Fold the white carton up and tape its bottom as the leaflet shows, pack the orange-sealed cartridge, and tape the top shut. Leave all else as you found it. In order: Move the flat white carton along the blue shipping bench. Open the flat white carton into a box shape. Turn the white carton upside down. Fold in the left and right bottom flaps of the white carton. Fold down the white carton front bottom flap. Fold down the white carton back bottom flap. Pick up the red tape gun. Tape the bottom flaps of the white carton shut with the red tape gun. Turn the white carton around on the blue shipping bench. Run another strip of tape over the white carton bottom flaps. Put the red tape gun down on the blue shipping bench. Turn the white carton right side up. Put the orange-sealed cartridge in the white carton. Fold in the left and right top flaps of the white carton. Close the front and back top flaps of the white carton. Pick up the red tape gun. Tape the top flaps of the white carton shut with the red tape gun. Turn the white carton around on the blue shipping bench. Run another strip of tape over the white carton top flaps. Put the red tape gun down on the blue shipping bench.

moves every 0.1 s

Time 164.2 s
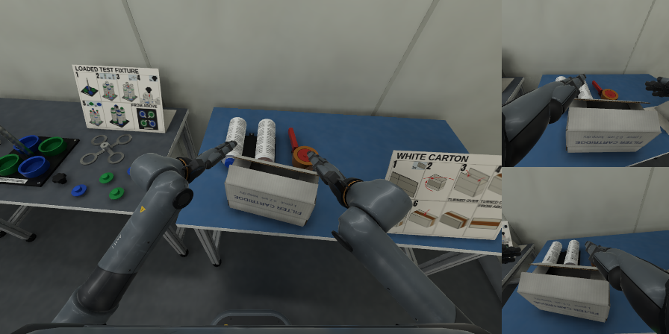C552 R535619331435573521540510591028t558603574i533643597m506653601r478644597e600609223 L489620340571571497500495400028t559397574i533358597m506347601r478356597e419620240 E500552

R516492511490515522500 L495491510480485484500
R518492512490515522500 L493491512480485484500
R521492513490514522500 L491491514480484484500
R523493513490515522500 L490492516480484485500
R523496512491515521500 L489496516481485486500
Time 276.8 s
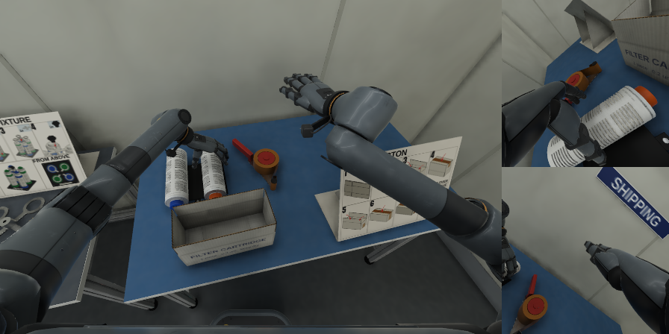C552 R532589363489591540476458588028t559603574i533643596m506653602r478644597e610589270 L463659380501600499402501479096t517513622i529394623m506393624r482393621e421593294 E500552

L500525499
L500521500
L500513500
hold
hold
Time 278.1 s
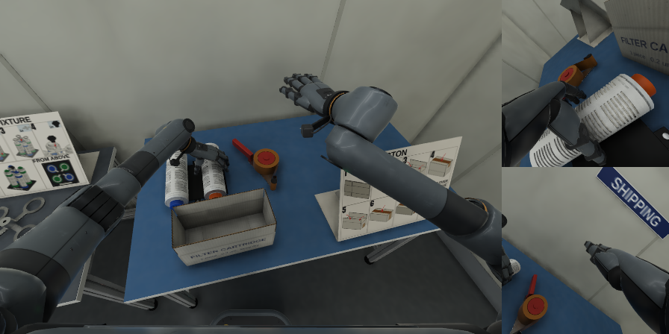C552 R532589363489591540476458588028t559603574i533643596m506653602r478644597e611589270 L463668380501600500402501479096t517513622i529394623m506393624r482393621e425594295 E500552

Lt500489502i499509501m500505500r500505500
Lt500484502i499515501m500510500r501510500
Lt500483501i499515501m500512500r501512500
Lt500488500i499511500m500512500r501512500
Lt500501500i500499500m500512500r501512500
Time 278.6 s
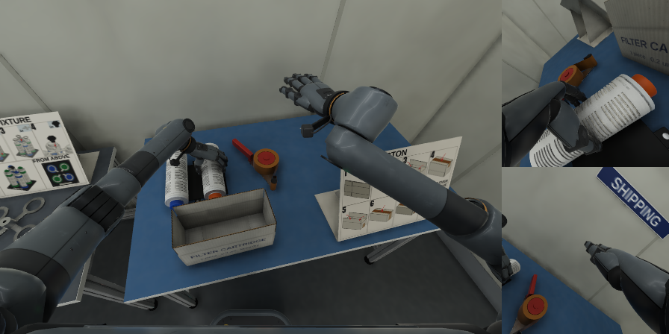C552 R532589363489591540476458588028t559603574i533643596m506653602r478644597e610589270 L463668380501600500402501479076t517498623i528407624m506405624r483406621e425594295 E500552

Lt500489501i499509501m500501500r501506500
Lt501471499i499517500m500503500
L500500500t502455494i498524499m500505500r500504500
Lm500508500
Lt503457493i498525498m500510500
Lt504458493i498526498
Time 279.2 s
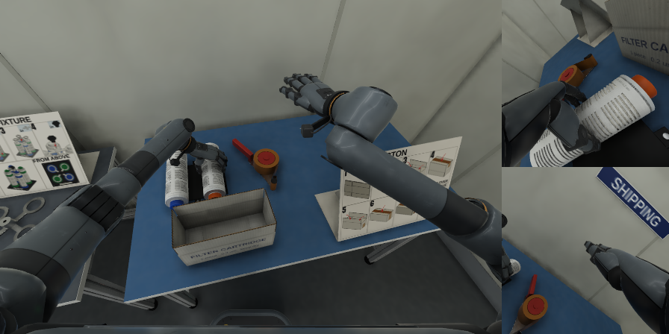C552 R532589363489591540476458588028t559603574i533643596m506653602r478644597e610589270 L463668380500600500402500479072t516496624i528409625m506407625r483409621e425594295 E500552

Lr500506500
Lt505458493m500510499
L500497500
L500488500
L500477500
L500468500t504463494i498524499r500506500
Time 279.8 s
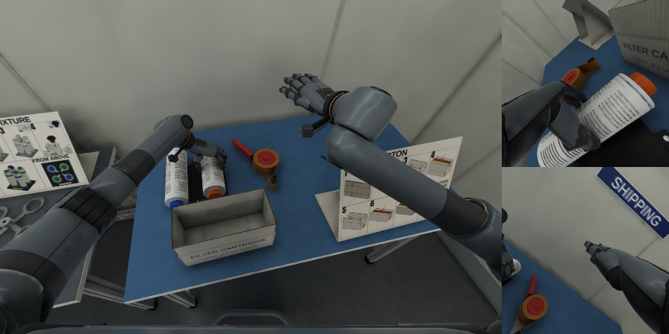C552 R532589363489591540476458588028t559603574i533643596m506653602r478644597e611588270 L463662379500600500402500479068t517494624i528409625m506409625r484412621e422594293 E500552

L500459500t504470496i498520499m500506499e481491497
L500450500t503477498i499516500m500503500r500503500
L500446500t503483499i499513500m500501500r500502500
L500445500t502485499i499512500
L500445500t502484499i499514500m500502500
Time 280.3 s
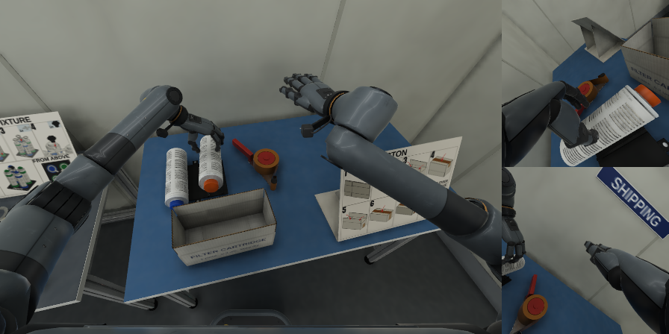C552 R532589363489591540476458588028t559603574i533643596m506653602r478644597e611589270 L463634380500600500402500479050t519481623i527420625m506410625r484414621e413588293 E500552

L500448500t498507500i500498500m500506500r500502500
L500457500t498513500i501493500m500504500r500499500
L500478500r500499500
Lt499506500
hold
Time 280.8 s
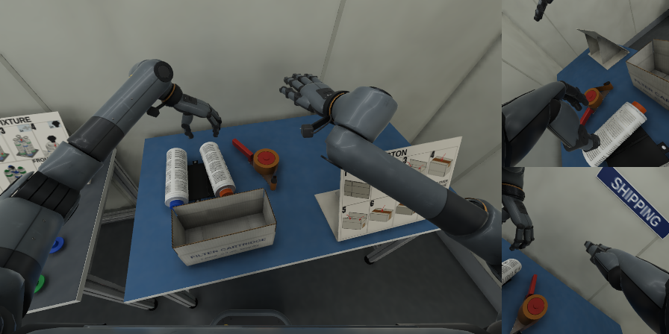C552 R532589363489591540476458588028t559603574i533643596m506653602r478644597e610589270 L463620380500600500402500479062t517492623i527414625m506414625r484414621e410583294 E500552

hold
B500500500
hold
hold
hold
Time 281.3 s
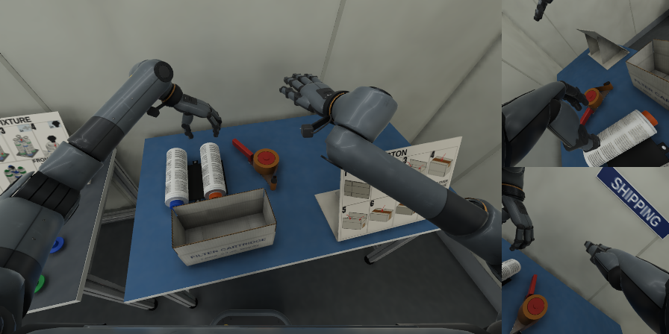C552 R532589363489591540476458588028t559603574i533643596m506653602r478644597e610589270 L463620380500600500402500479062t517493624i527414625m506414625r484414621e410583295 E500552

hold
L499510500t500502500i500498500m500497500r500498500
L499521499t500508500i501492500m500492500r499492500
L499525499t500513500i501488500m500487500r499487500
L499524500t500517499i501485500m500484500r499483500
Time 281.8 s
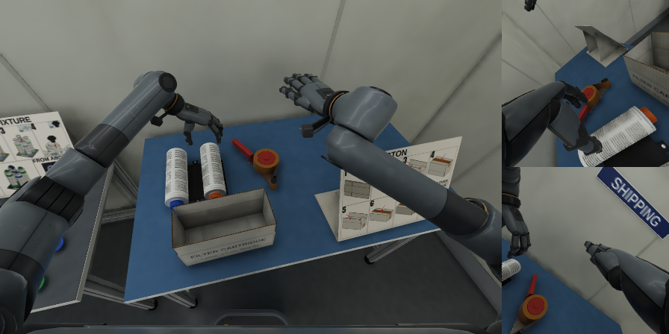C552 R532589363489591540476458588028t559603574i533643596m506653602r478644597e610589270 L462628380501600500402501479082t517502624i528404625m506404625r483404621e411585294 E500552

L500524500t500513498i501488499m500486500r499489500
L500525499i501492499r499493500
L499525499r500497500
L499524499
L499525499t500501500
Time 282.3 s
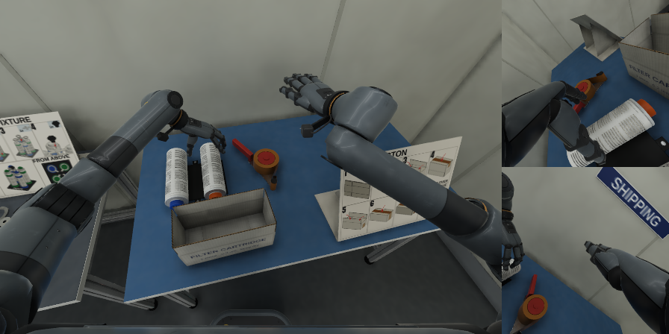C552 R532589363489591540476458588028t559603574i533643596m506653602r478644597e611589270 L462642379501600500402501479096t517512622i529395624m506393625r482393621e414589293 E500552

L499525500
L499524500501500501500
L500523499
L499523499
L500521500
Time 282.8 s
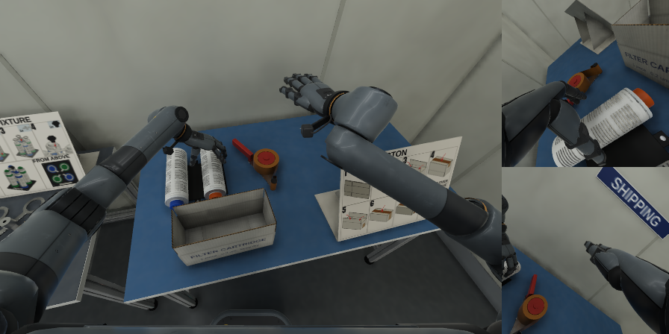C552 R532589363489591540476458588028t559603574i533643596m506653602r478644597e610589270 L462654379500600500402500479096t517513622i529395624m506393625r482393621e418593292 E500552

L500520500
L500519500
L500518500
L500518500500500500500
L501519500
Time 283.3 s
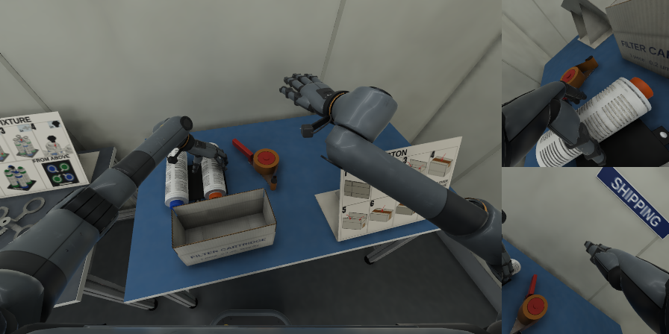C552 R532589363489591540476458588028t559603574i533643596m506653602r478644597e610589270 L462666379500600500402500479096t517513622i529395624m506393625r482393621e423594293 E500552

L500518499
L500510499
L499503500
hold
hold
Lt500497501i500503501m500503500r500503500
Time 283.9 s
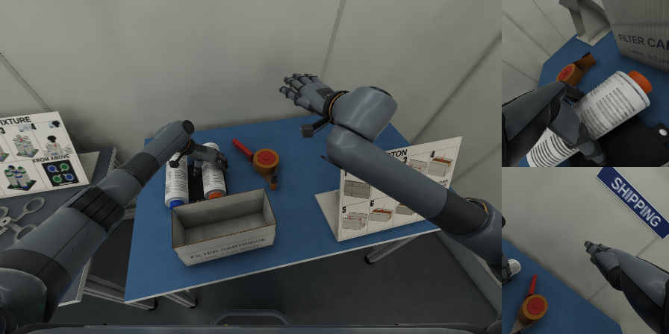C552 R532589363489591540476458588028t559603574i533643596m506653602r478644597e611589270 L462670379500600500402500479096t517513622i529396624m506393625r482393621e426594294 E500552

Lt500492502i499508501m500509500r501508500
Lt500489502i499511501m500512500r501512500
Lt500489501i500499500m500512500r501511500
Lt500488500i501494498m500512500r501511500
Lt500493500i501494499m500505500r500503500
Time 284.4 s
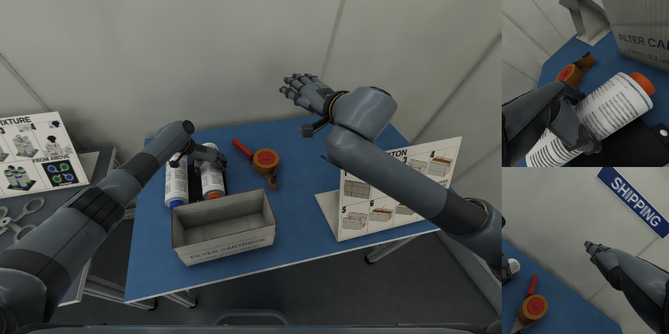C552 R532589363489591540476458588028t559603574i533643596m506653602r478644597e610589270 L462670379500600500402500479081t517500624i529399625m506406625r483406621e425594294 E500552

Lt500493501i500507501m500502500
Lt501477501i499515502m500506500r500504500
Lt502462498i498523502m500511499r500506500
Lt502462497i499519501m500512499
Lt502462495i499520500m500514499r500507500
hold
Li499520500m500514499
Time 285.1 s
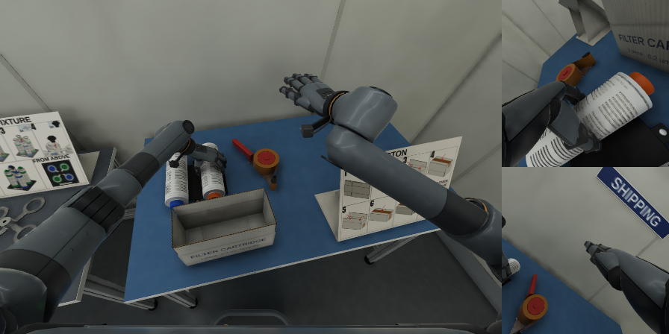C552 R532589363489591540476458588028t559603574i533643596m506653602r478644597e610589270 L462670379500600500402500479075t517497624i528406626m506406624r483406621e425594294 E500552

L500500500r500508501
hold
hold
hold
hold
Li499519501r500507500
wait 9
L500495500
L500490500
L500485501
L500481500
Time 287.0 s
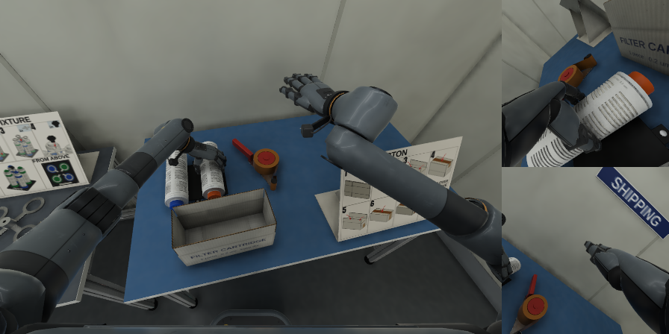C552 R532589363489591540476458588028t559603574i533643596m506653602r478644597e611588270 L462666379500600500402500479075t517497624i528406626m506406624r483406621e424594293 E500552

L500477499
L500477499
L500486500
hold
hold
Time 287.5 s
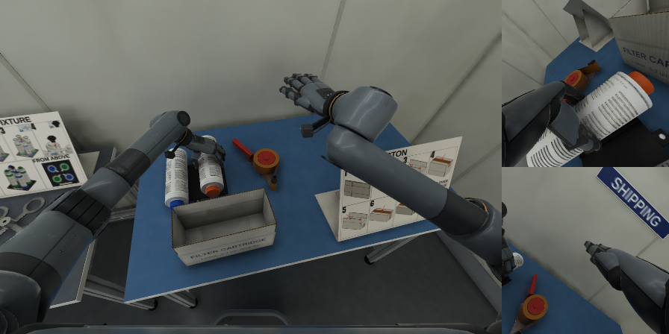C552 R532589363489591540476458588028t559603574i533643596m506653602r478644597e611589270 L462659379500600500402500479075t517497624i528406626m506406624r483406621e420594292 E500552

L501498500
L501495500
L500483500e492494500
L500470500e487492500
L500464500e487492500
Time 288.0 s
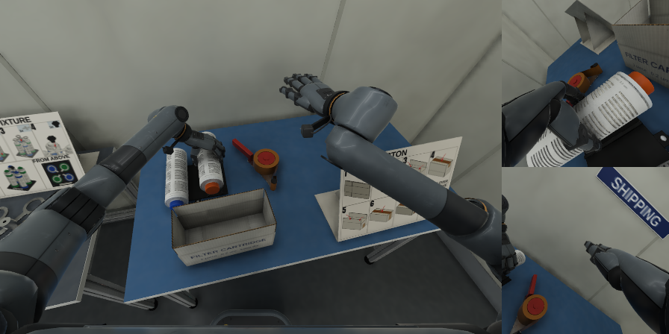C552 R532589363489591540476458588028t559603574i533643596m506653602r478644597e611589270 L462652379500600500402500479075t517497624i528406626m506406624r483406621e417592292 E500552

L500464499
L500463500
L501464500
L501464500
L500464499
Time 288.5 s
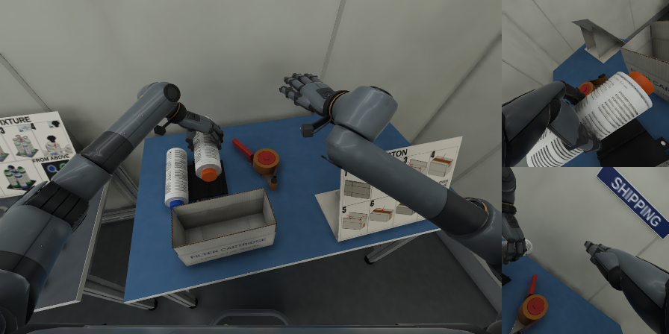C552 R532589363489591540476458588028t559603574i533643596m506653602r478644597e611588270 L462633379500600500402500479075t517497624i528406626m506406624r483406621e412587293 E500552

L500463500
L500467500
L500479500
hold
hold
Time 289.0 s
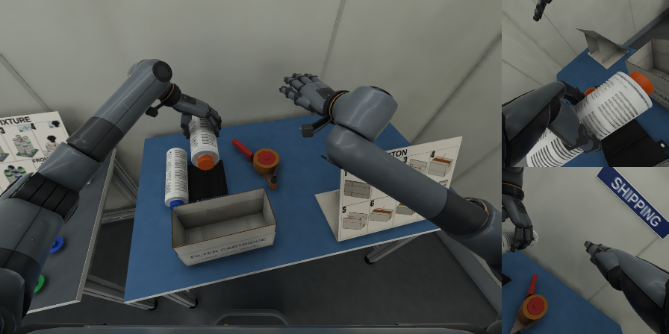C552 R532589363489591540476458588028t559603574i533643596m506653602r478644597e610588270 L462620379500600500402500479075t517497624i528406626m506406624r483406621e410583294 E500552

L500499499
hold
B499500501
B493500510
B483500526
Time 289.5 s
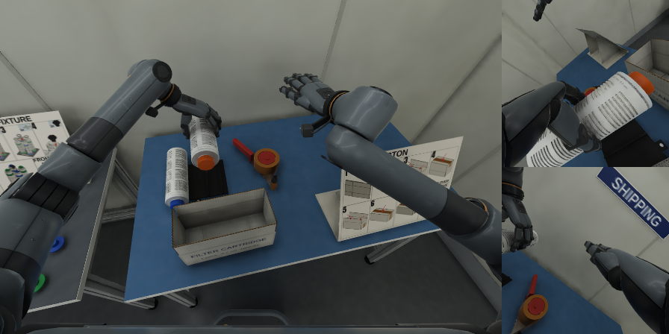C552 R532589363489591540476458588028t559603574i533643596m506653602r478644597e610588269 L462620379500600500402500479075t517497624i528406626m506406624r483406621e409583293 E500552

R498498497 L498498497 B472499544
B464498556
L496495494 B459498562
B459498561
R502500499 L502498499 B463498554
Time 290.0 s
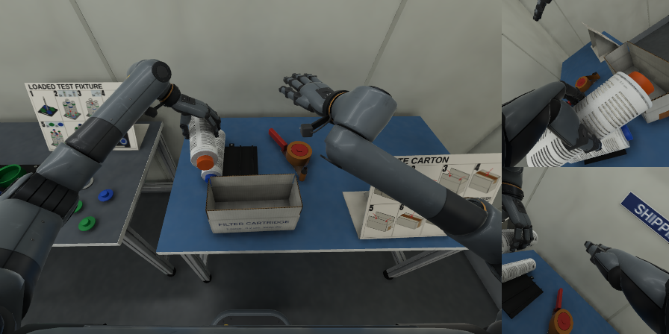C552 R532589363489591540476458588028t559603574i533643596m506653602r478644597e611589271 L462620379500600500402500479075t517497624i528406626m506406624r483406621e411583295 E500552

B471499542
B481499526
L503500503 B493500509
R503502503
R503502503
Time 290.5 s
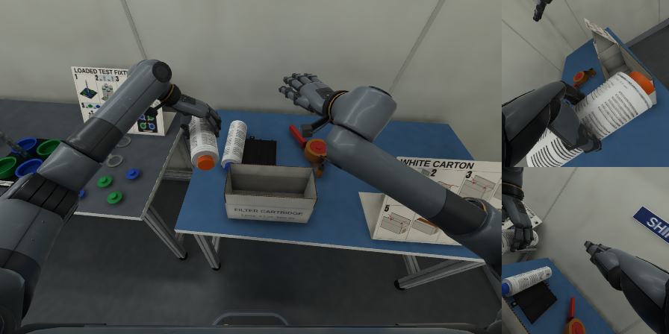C552 R532589363489591541476458588028t559603574i533643596m506653602r478644597e611589271 L462620379500600500402500479075t517497624i528406626m506406624r483406621e410583294 E500552

hold
hold
hold
hold
Li499520501r500507500
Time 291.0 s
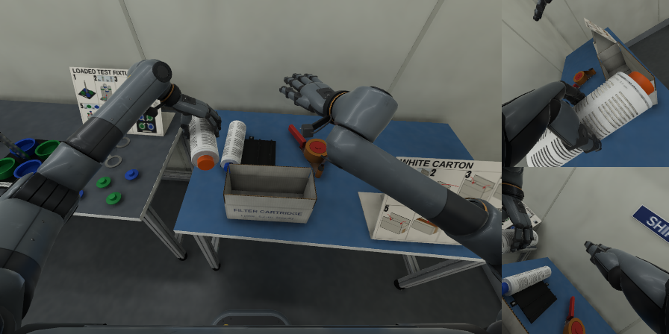C552 R532589363489591540476458588028t559603574i533643596m506653602r478644597e611589271 L462620379500600500402500479075t517497624i528406626m506406624r483406621e410583294 E500552

hold
hold
L513499491500491500500
L527499484500482500500
L532499481501479500500
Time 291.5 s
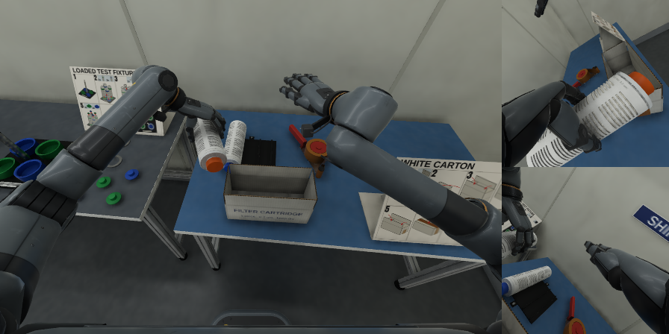C552 R532589363489591540476458588028t559603574i533643596m506653602r478644597e611588270 L467620376500600500406500467075t517497624i528406626m506406624r483407621e408586291 E500552

L533499481501478500500
L532500482500479500500
L533500482500479500500
L532500482500479500500
L533500481500479500500
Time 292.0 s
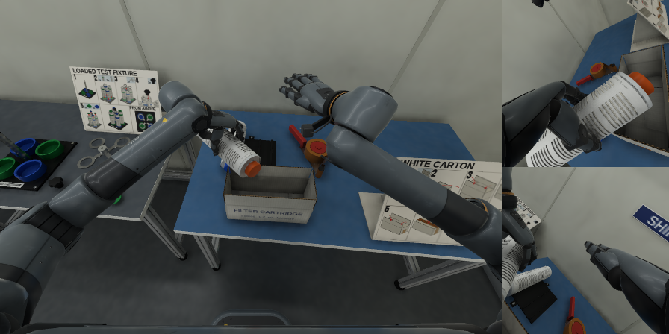C552 R532589363489591540476458588028t559603574i533643596m506653602r478644597e611588270 L485621366499600500427499432075t517497624i528406626m506406624r483407621e410595285 E500552

L533500481501478500500
L532500481501479500500
L532500482500479500500
L532500482500479500500
L532500482500479500500
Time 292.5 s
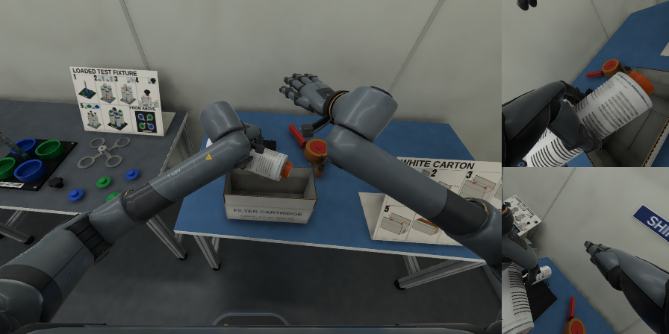C552 R532589363489591540476458588028t559603574i533643596m506653602r478644597e611588270 L503621356500600500461500408075t517497624i528406626m506406624r483407621e422603285 E500552

L532500482501479500500
L531502483501480500500
L527504484500482500500
L516502490500489500500
L505500497
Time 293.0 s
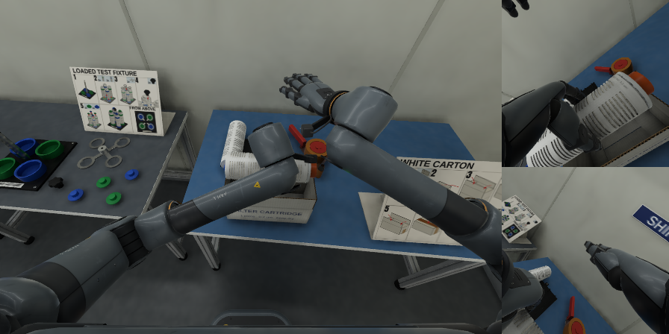C552 R532589363489591540476458588028t559603574i533643596m506653602r478644597e610589270 L517623348500600500493500400075t517497624i528406626m506406624r483407621e438607286 E500552

hold
hold
L499505498507500500500
L500512496515500500500
L500515494518500499500
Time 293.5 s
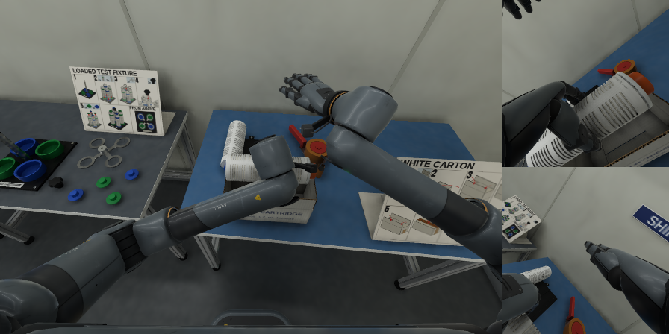C552 R532589363489591540476458588028t559603574i533643596m506653602r478644597e610589270 L517626348500599511494511401075t517497624i528406626m506406624r483407621e435608283 E500552

L500514494518500499500
L500516495516500499500
L500518497512500499500
L500520498507500499500t503463496i499520501r500507501
L500521498504500500500i499520501r500507501e496502495
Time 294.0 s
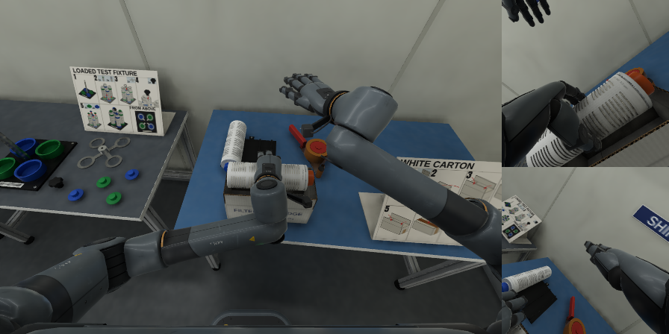C552 R532589363489591540476458588028t559603574i533643596m506653602r478644597e610589270 L517635347502593536494536407075t517497624i528406626m506406625r483407621e430612276 E500552

L499522499501500500500i499520501r500507501e497501498
L499522499499500500500i499520500r500506500
L500520500496500500500i499520500r499506500
L500518499495500500500i499519500r499506500
L500517500494500500500t502462496i500519501r499506500
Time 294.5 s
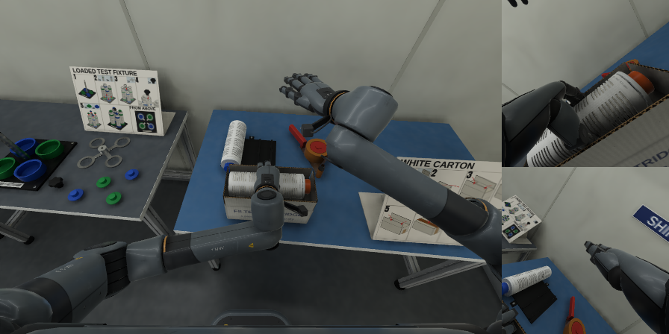C552 R532589363489591540476458588028t559603574i533643596m506653602r478644597e611588270 L517647347502594533494533406074t517497624i528406626m506407625r483407621e430613275 E500552

L500517499492500501500i500519501r499506500
L499517499492500501500i500519501r499506500
L500516500493500500500i500519501r500506500
L500516500494500500500i500519501r500506500e503499503
L500515499494501501500i500519501r500506500
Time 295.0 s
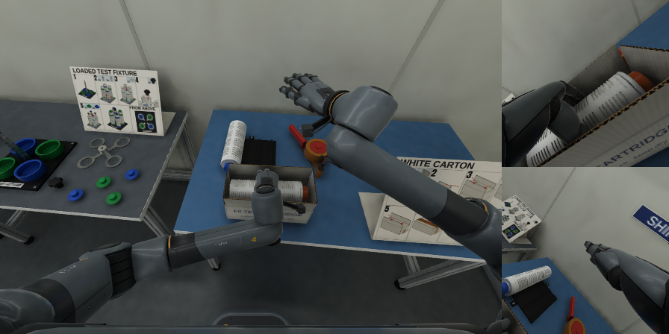C552 R532589363489591540476458588028t559603574i533643596m506653602r478644597e610588270 L517656346501598519494519402074t517498624i528407626m506407625r483407621e432613275 E500552

L499514499496501501500i500519500r500506500
L500513499497500500500i500519500r500506500
L499515498t501462495i500519500r500506500
L499515497i500520500r500507500
L499511497i500519501r500507500
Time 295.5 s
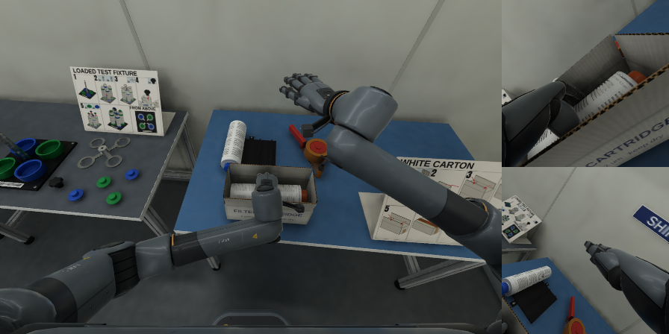C552 R532589363489591540476458588028t559603574i533643596m506653602r478644597e610589270 L517661347501599514494514401074t517497625i528407626m506407625r483407621e434613276 E500552

Li500519501m500512499r500507500
L498509498i500519501r500507500
Li500519500r499507500
Li500519500r499507500
L498506498498501501500i500519501r499507500
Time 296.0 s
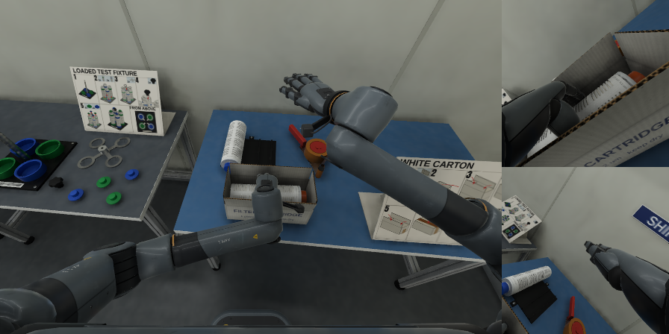C552 R532589363489591540476458588028t559603574i533643596m506653602r478644597e610589270 L517662347501599513495513401074t516497624i528407626m506407625r483407621e434613275 E500552

L499505498495501501500i500519501r499507500
L499504499494501500500i500519501r499507500
L499505499494501500500t502463496i500520501r499507501
L499506499493500501500i500520501r499507501
L499508499493500501500i500521501r499507501
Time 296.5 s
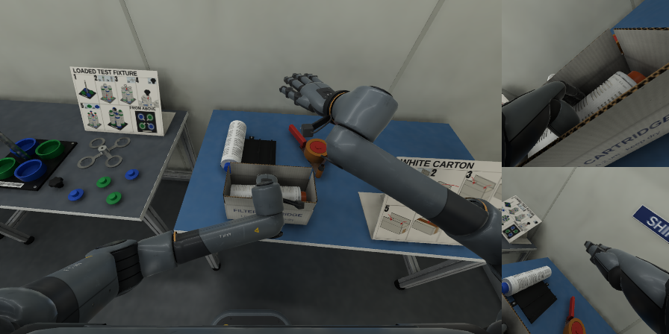C552 R532589363489591540476458588028t559603574i533643596m506653602r478644597e611588271 L517663346500600505494505400074t516496625i528405626m506406625r483406621e435613277 E500552

L499507500495501500500i500521501r499507500
Lt503465496i500522501r499507500
L499507500i499522501r499507500
Li499522501r499507501
Lt503468497i500520501m500513499r499505501
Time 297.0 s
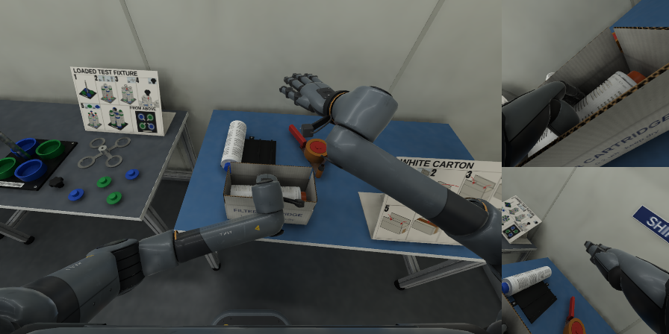C552 R532589363489591541476458588028t559603574i533643596m506653602r478644597e611589271 L517663346500600503494503400074t516496625i528405626m506405625r483405621e436613277 E500552

L499506500t502477498i500515501m500510499r499504500
L499505500498501500500t502486499i501510501m499508499r499502500
L499503500499501500500t501492500i501507501m499506500r499501500
L499502500499500500500t501495500i501505501m499505499r499503500
Lt501497500i501504501m499504499r499503500
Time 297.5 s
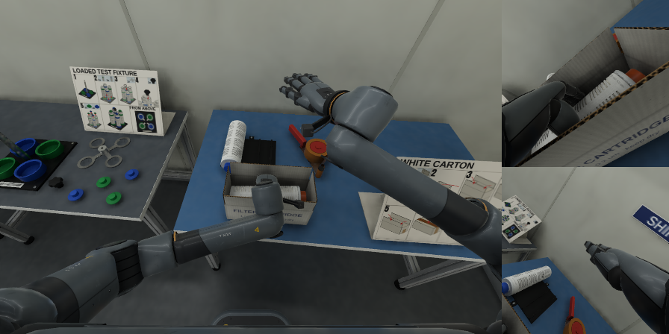C552 R532589363489591540476458588028t559603574i533643596m506653602r478644597e610588270 L517663346500600505494505400075t516496625i528404626m506405626r483405621e435613276 E500552

Lt501498500i501503501r499502500
Lt501499500i501502500m499503499r499502500
Lt501500500i501502500r499502500
Li501501500r499502500
Lt501501499i501501500m499502499r499502500
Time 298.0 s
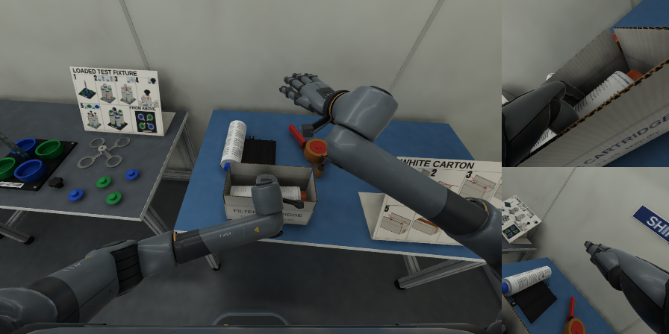C552 R532589363489591540476458588028t559603574i533643596m506653602r478644597e610588270 L517663346500600505494505400076t517497625i528403625m506405626r483405621e435613276 E500552

Li501501500r499502500
Li501501500
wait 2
Lt500503499r500501500
Li501500500
Lt500504499
Lm500501498
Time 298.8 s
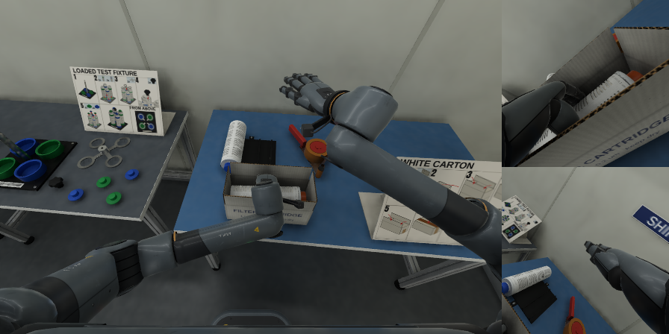C552 R532589363489591540476458588028t559603574i533643596m506653602r478644597e610588270 L517663346500600505494505400076t517496625i528403625m506405626r483405621e435613276 E500552

hold
hold
Lt500505499
hold
hold
Li500499500
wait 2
Lt500502499m500501499r500501500
Lt500501500i500501500m500500499r500501500
Li500499500m500499500r500499500
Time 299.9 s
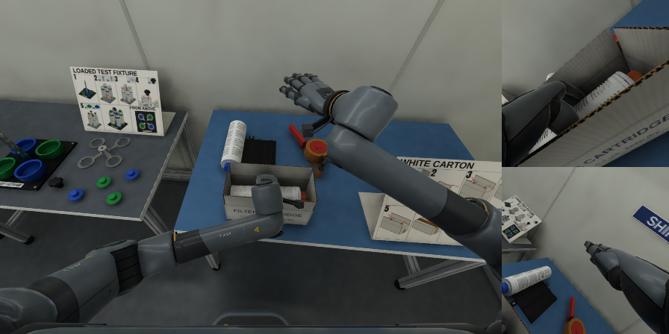C552 R532589363489591540476458588028t559603574i533643596m506653602r478644597e610588271 L517663346500600504494504400077t517496625i528402625m506404626r483405621e435613276 E500552

Lt500503500m500498500r500498500
hold
Lt500503500
Lt500504500
hold
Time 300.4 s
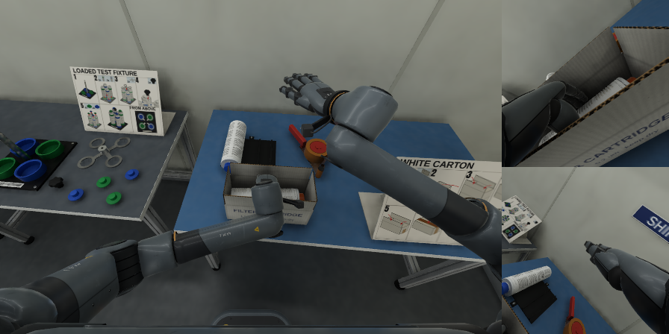C552 R532589363489591540476458588028t559603574i533643596m506653602r478644597e610588270 L517663346500600504494504400079t516498626i528401625m506404626r483403621e435613276 E500552

Lm500498499
Lt500503499
hold
Lm500498500
hold
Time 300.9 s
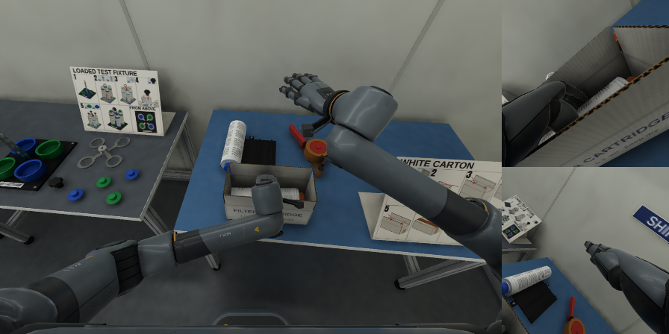C552 R532589363489591540476458588028t559603574i533643596m506653602r478644597e610588270 L517663346500600504494504400077t517496626i528401625m506404626r483403621e435613276 E500552

L500501501t500506499m500497500
hold
L500501501500500500500t500506498i500504500m500501498r500505500
L500500501501500500500t500505498m500500498
L500499500501501500500m500501498
L500498500501501500500t500504498i500504499m500500499
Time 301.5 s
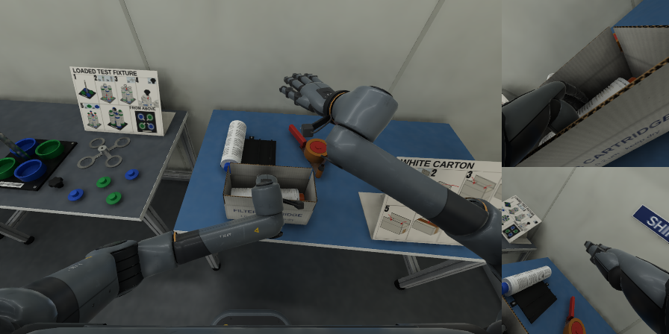C552 R532589363489591540476458588028t559603574i533643596m506653602r478644597e610588270 L517663346500600505494505400071t517494625i528405625m506409625r483407621e435613276 E500552

L500497500502500500500t500500499i500503500m500501499r500504500
L500497500502500500500t500499500
L500495500503500500500t500495500i500506501m500499500r500499500
L500492500504500499500t500495500
L500491499504500499500t500495500i500506500m500499500e495498501
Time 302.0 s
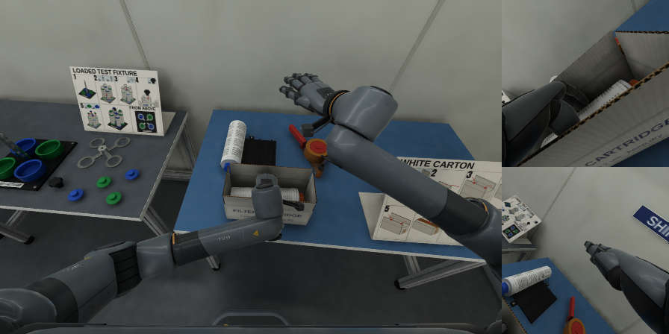C552 R532589363489591540476458588028t559603574i533643596m506653602r478644597e610588270 L517661346501599510494510401062t517490624i527412625m506411625r483408621e434613275 E500552

L500491499505500500500t500498500i500502500
L500488500506500500500t500510499i500497499m500498500r500502500
L500486499506500500500t500514499i501494500m500497500r500500501
L500484499505501500500t500516499m500497500
L500481499505501500500t500512499i500497500r500499500
